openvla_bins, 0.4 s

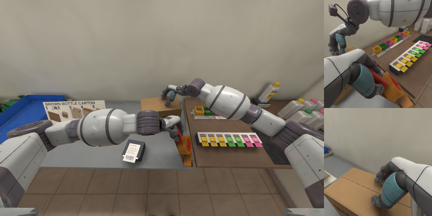R 24 -54 779, -50 66 56, -29 -74 61, 40, tips 21 28 153, 34 88 155, 9 88 154. L 89 148 588, 34 75 56, -40 66 -64, 17, tips 21 -36 153, 34 -75 155, 9 -73 154. Base. Head 0 46. Camera 1533, 0 -70 -72

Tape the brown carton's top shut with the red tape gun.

128 128 128 128 128 128 83 128 128 128 128 128 128 128 129 128 128 128 128 128 128 128 5 129 118 124 127 133 126 128 132 126 128 128 128 128 128
